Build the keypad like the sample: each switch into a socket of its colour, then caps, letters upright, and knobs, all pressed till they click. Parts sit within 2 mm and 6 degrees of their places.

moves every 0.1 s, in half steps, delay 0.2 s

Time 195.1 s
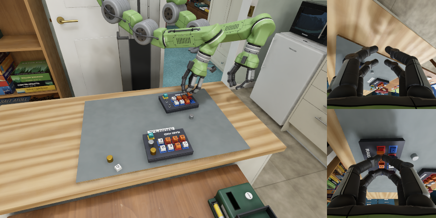C539 R532619430471595490533500405000t519491646i518508647m482506645r482494646e481568471 L587611432483597484569500428014t518515647i518485647m482485647r482515647e545570495

hold
R498504500500500502500
R500508500
R502508500
R500506502
R498504502500498500500
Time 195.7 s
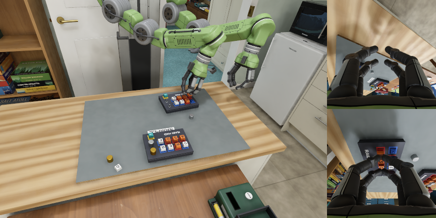C539 R532621430470595490533500405000t519491646i518508647m482506645r482494646e482568471 L587611432483597484569500428014t518515647i518485647m482485647r482515647e545570495

R496504501
hold
hold
R498500502
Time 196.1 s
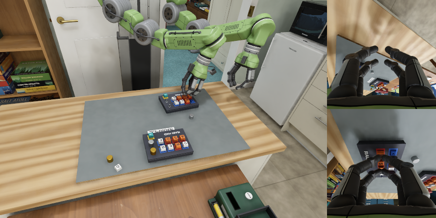C539 R532622430470595490533501406000t519491646i518508647m482506645r482494646e482569471 L587611432483597484569500428014t518515647i518485647m482485647r482515647e545570495

hold
Rt500508497i500488495m500491496r500510496
Rt500509495i500486493m500489494r500512494
Rt500511495i500484492m500487493r500514493
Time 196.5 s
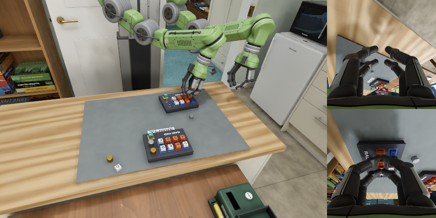C539 R532622430470595490533501406000t519491646i518508647m482506645r482494646e482569471 L587611432483597484569500428014t518515647i518485647m482485647r482515647e545570495

Rt500513494i500482490m500485492r500516491
Rt500516492i500476487m500480489r500521488
R495506503t500521488i500470481m500473484r500528483
R493514505t500522488i500469480m500473483r500528482
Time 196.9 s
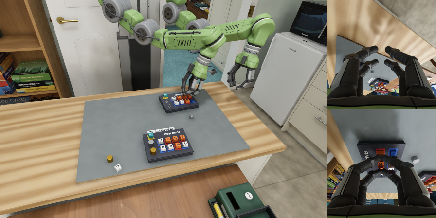C539 R532622430470595490533501406000t518491646i518508647m482506645r482495645e482569471 L587611432483597484569500428014t518515647i518485647m482485647r482515647e545570495

R489522506
R486528508m500473483
R484532507
R484536507
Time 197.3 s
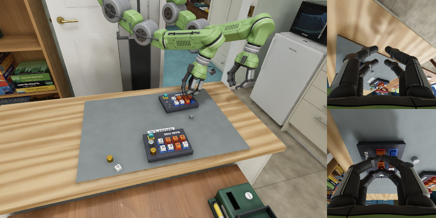C539 R532622430471595489533499406000t518492646i518508647m482505645r482495645e481570471 L587611432483597484569500428014t518515647i518485647m482485647r482515647e545570495

hold
R486534508
R489524504
R493514503
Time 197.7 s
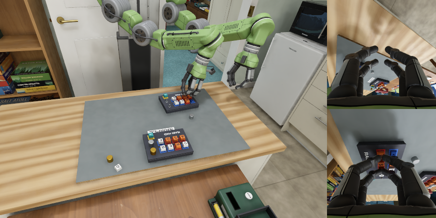C539 R532623430473596489533499406001t518492646i518509646m482505645r482495645e481570471 L587611432483597483569500428014t518515647i518485647m482485647r482515647e545570495

R496506501
R498500502
R498498502
hold
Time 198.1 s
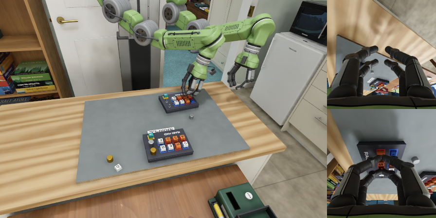C539 R532622430470595490533501406000t518492646i518508646m482505645r482495645e482569470 L587611432483597484569500428014t518515647i518485647m482485647r482515647e545570495

hold
Rt500519489i500472483m500476485r500525485
Rt500509495i500485492m500488494r500512494
Rt500498499i500501498m500504500r500496500
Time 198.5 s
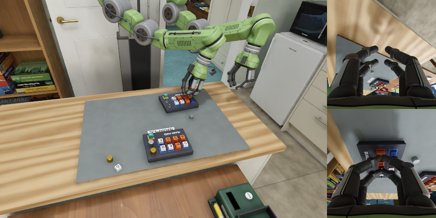C539 R532622430470595490533501406000t518492646i518508646m482505645r482495645e482569471 L587611432483597484569500428014t518515647i518485647m482485647r482515647e545570495

Rt500493501i500507501m500509502r500490502
Rt500493501i500508500
Ri500507501r500493501
Ri500503500
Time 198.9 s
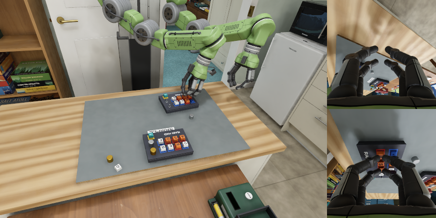C539 R532622430469595490533501406010t518486646i518513646m482512646r482488646e482569471 L587611432483597484569500428014t518515647i518485647m482485647r482515647e545570495

Rt500501500
Rt500501500m500501500
hold
R494490499
R491478494
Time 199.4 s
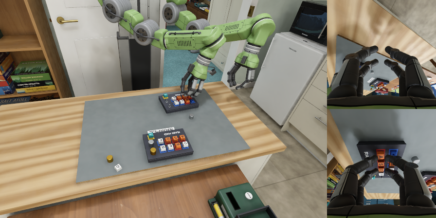C539 R532622430469595490533501406014t518485647i518515646m482515647r482485646e482569471 L587611432483597484569500428014t518515647i518485647m482485647r482515647e545570495

R479474473498496502500
R456482443497488506500
R438488419497484507500
R427492402497482507500
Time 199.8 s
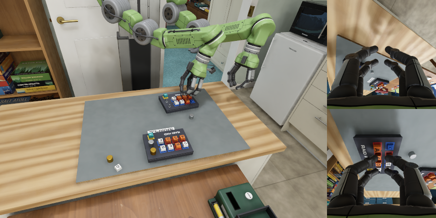C539 R527618423468594487537500407014t518485647i518515646m482515647r482485646e480568468 L587611432482597484569500428014t518515647i518485647m482485647r482515647e545570495

R423496395497480507500
R423498393497480507500
R423500395495480507500
R423500395493478507500
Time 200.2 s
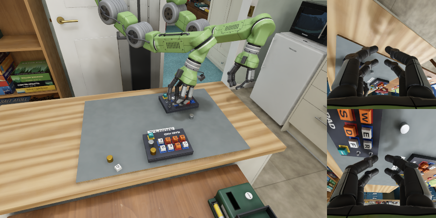C539 R512618400466592481550501413014t518485647i518515646m482515647r482485646e473569460 L587611432483597484569500428014t518515647i518485647m482485647r482515647e545570495

R423502395493478507500
R425504396493480507500
R423506395493480507500
R423506395493478507500
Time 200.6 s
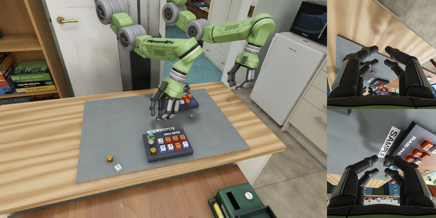C539 R495618377465589472563501422014t518485647i518515646m482515647r482485646e466570452 L587611432483597484569500428014t518515647i518485647m482485647r482515647e545570495

R424508398493478507500
R427510402493480505500
R432512409493482505500
R439512417491484502500
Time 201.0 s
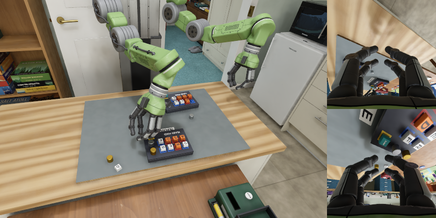C539 R479621354465586464574501432014t518485647i518516646m482515647r482485646e460567443 L587611432483597484569500428014t518515647i518485647m482485647r482515647e545570495

R449514429493484503500
R456514443493486503500
R468516457496490501500
R479520473496494499500
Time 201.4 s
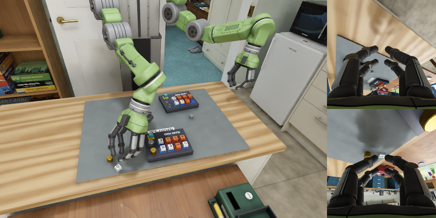C539 R468624338467584456581501441014t518485647i518516646m482515647r482485646e455562435 L587611432483597484569500428014t518515647i518485647m482485647r482515647e545570495

R488518488
R494516499e500492490
R498508502 Le500496500
hold
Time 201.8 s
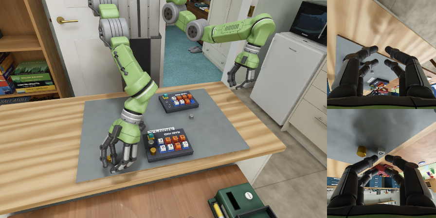C539 R465628333468583454582500443014t518485647i518516646m482515647r482485646e454558431 L587611432483597484569500428014t518515647i518485647m482485647r482515647e545570495

hold
hold
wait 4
R497496506
hold
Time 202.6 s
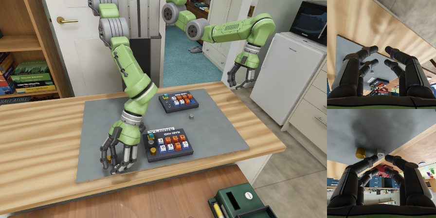C539 R465629333468583454582500443014t518485647i518516646m482515647r482485646e455558431 L587611432483597484569500428014t518515647i518485647m482485647r482515647e545570495

hold
hold
R497498506t500505500i500496500m500495500r500505500
R498500508500502500500
Rt500505500i500496500m500494500r500505500
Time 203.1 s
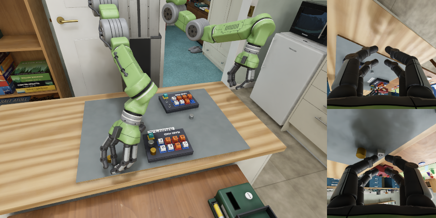C539 R465628334468583454582500443013t518486647i518515646m482514647r482486647e454559432 L587611432483597484569500428014t518515647i518485647m482485647r482515647e545570495

R497498506t500505500i500496500m500494500r500505500
Rt500505500i500496500m500494500r500505500
Rt500505500i500495500r500505500
Ri500495500r500504500
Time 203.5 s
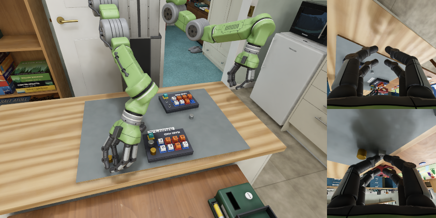C539 R465629334468583454582500442003t518492647i518511646m482508647r482491647e455559432 L587611432483597484569500428014t518515647i518485647m482485647r482515647e545570495

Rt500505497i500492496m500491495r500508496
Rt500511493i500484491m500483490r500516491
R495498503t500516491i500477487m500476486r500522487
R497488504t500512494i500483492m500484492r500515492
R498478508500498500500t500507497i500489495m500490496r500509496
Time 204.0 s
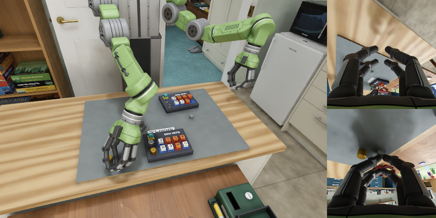C539 R465629334468583455582500442001t518494646i518510647m482505646r482494646e455559432 L587611432483597484569500428014t518515647i518485647m482485647r482515647e545570495

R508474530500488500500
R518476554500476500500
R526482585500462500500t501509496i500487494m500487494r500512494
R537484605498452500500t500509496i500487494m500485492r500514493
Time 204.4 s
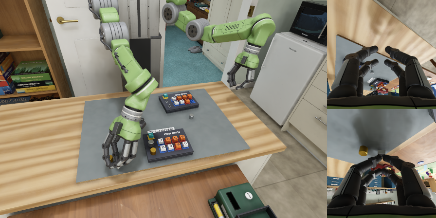C539 R467625338471583453585500447000t518496646i518508646m482505647r482494646e452570440 L587611432483597484569500428014t518515647i518485647m482485647r482515647e545570495

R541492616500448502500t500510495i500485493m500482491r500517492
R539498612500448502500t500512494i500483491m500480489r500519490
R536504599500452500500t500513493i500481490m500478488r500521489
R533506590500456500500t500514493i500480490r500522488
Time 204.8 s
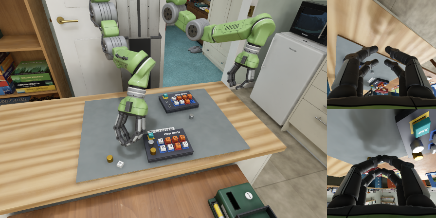C539 R475622360488583445598500479000t518496646i518507645m482505646r482494646e445587463 L587611432482597484569500428014t518515647i518485647m482485647r482515647e545570495

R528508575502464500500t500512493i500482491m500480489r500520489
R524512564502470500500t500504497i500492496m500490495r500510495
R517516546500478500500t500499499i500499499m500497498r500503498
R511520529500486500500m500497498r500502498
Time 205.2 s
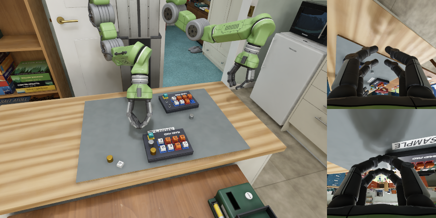C539 R483623377505583444600500509000t518497645i518507645m482504646r482494646e439593476 L587611432482597484569500428014t518515647i518485647m482485647r482515647e545570495

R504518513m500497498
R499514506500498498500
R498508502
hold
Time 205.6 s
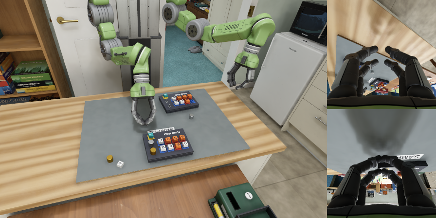C539 R485628383510583445598500518000t518494645i518508645m482505646r482493646e437594480 L587611432483597484569500428014t518515647i518485647m482485647r482515647e545570495

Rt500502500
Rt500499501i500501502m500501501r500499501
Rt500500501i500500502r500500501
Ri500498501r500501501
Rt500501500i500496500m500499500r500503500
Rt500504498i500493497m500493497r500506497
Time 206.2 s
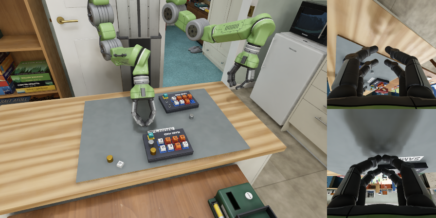C539 R485628383510583445598500518000t518494647i518508647m482507647r482492647e437595480 L587611432483597484569500428014t518515647i518485647m482485647r482515647e545570495

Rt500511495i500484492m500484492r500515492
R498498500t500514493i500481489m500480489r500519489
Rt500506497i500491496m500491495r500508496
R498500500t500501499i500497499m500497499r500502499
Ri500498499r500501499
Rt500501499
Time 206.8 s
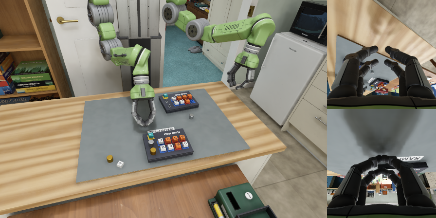C539 R485628383510583445598500518000t518495646i518506646m482505646r482494646e437595480 L587611432483597484569500428014t518515647i518485647m482485647r482515647e545570495

Rm500498499r500502499
Rt500497499i500502499m500503499r500498499
Rt500492500i500507500m500509500r500493500
Rt500490501i500509501m500511501r500491501
Rt500493501
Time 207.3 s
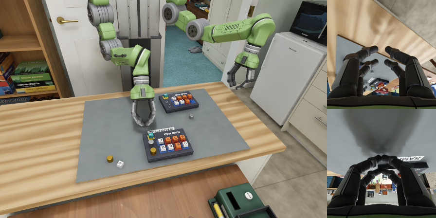C539 R485628382510583445598500518000t518492645i518508646m482507646r482491645e437595480 L587611432483597484569500428014t518515647i518485647m482485647r482515647e545570495

hold
Rm500501500r500499500
hold
R498494502502500500500t500501500r500501500
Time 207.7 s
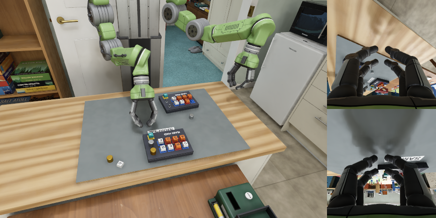C539 R485628382510583445598500518016t518484646i518516647m482516647r482484646e437595480 L587611432483597484569500428014t518515647i518485647m482485647r482515647e545570495

R498488500508500502500i500499500m500499500
R500488498518500503500r500501500
R501494496529500506500m500499500
R501500494533500507500
R501504494527500505500
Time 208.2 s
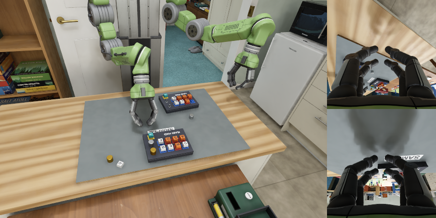C539 R485627382509588453598500518015t518485646i518515647m482516647r482484646e441591473 L587611432483597484569500428014t518515647i518485647m482485647r482515647e545570495

R498506498520500504500
R498508502
R497508504
hold
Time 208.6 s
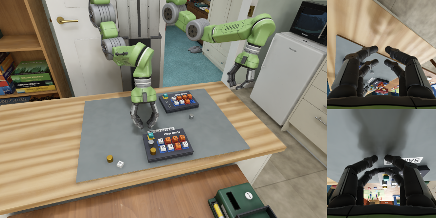C539 R486628381505595470598500518014t518485646i518515647m482515647r482485646e444587466 L587611432483597484569500428014t518515647i518485647m482485647r482515647e545570495

hold
hold
hold
hold
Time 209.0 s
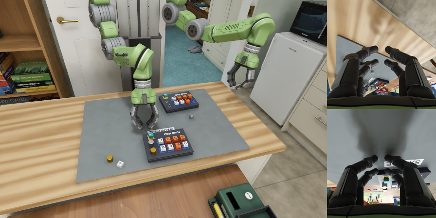C539 R486629382505595470598500518014t518485646i518515647m482515647r482485646e444587466 L587611432483597484569500428014t518515647i518485647m482485647r482515647e545570495

hold
hold
R498496502 L498496502
Re503500496 Le502504498
Re503504496 Le503506496
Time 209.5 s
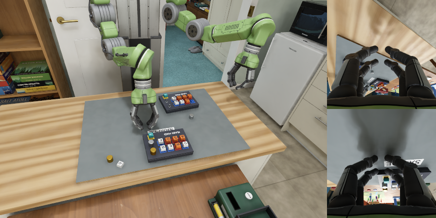C539 R486629382505595470598500518014t518485646i518515647m482515647r482485646e444587466 L587611432483597484569500428014t518515647i518485647m482485647r482515647e545570495

Re503506496 Le502506498
Re503506496 Le502504498
Re503504496 Le502504498
Re503504496 Le502502498
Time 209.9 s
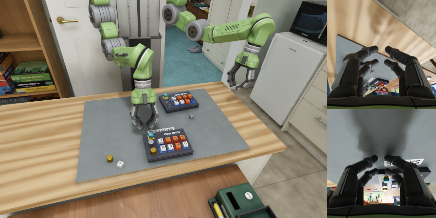C539 R486629382505595470598500518014t518485646i518515647m482515647r482485646e444589465 L587611432483597484569500428014t518515647i518485647m482485647r482515647e545571495

Re503504496 Le502502498
Re503504496 Le502502498
Re503510496
hold
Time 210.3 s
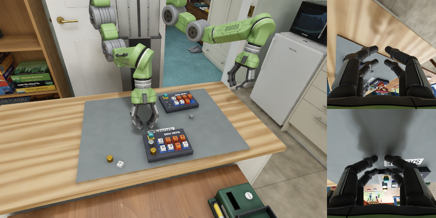C539 R486629382505595470598500518014t518485646i518515647m482515647r482485646e445590465 L587611432483597484569500428014t518515647i518485647m482485647r482515647e545571495

hold
hold
hold
hold
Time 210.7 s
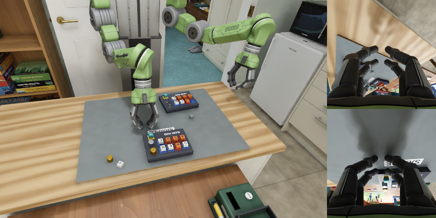C539 R486629382505595470598500518014t518485646i518515647m482515647r482485646e445591465 L587611432483597484569500428014t518515647i518485647m482485647r482515647e545572494

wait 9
R494486491500504500500
R487472473500510500500
R473472440500522500500
R460480411500532500500
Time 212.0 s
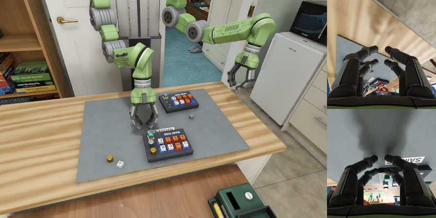C539 R485626379504595469599500515014t518485646i518515647m482515647r482485646e445589463 L587611432483597484569500428014t518515647i518485647m482485647r482515647e545572494

R456488394500538500500
R454492391498540500500
R455498397498538500500
R459502408498534500500
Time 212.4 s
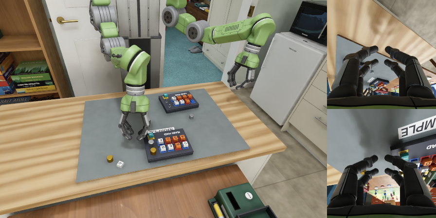C539 R476624357496595470599501488014t518485646i518515647m482515647r482485646e448579446 L587611432483597484569500428014t518515647i518485647m482485647r482515647e545572494

R464504424498528500500
R471508437496522499500
R480514457496516497500
R489518475498510498500
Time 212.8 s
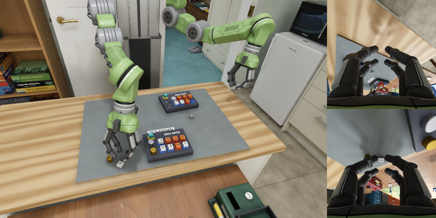C539 R468626340489595471595501467014t518485646i518515647m482515647r482485646e449564431 L587611432483597484569500428014t518515647i518485647m482485647r482515647e545572495

R494518491
R496510499498502500500
R497506504
hold
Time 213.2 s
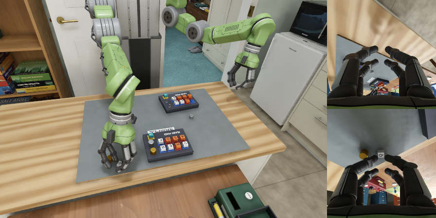C539 R467629336489595472593500463014t518485646i518515647m482515647r482485646e449557427 L587611432483597484569500428014t518515647i518485647m482485647r482515647e545572495

hold
hold
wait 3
R497496507
hold
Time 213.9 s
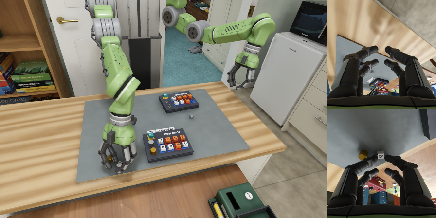C539 R467630336489595471593500463014t518485646i518515647m482515647r482485646e449557427 L587611432483597484569500428014t518515647i518485647m482485647r482515647e545572495

hold
hold
Rt500502500i500497500m500497500r500502500
Rt500504500i500494500m500495500r500504500
Rt500504500m500495500r500504500
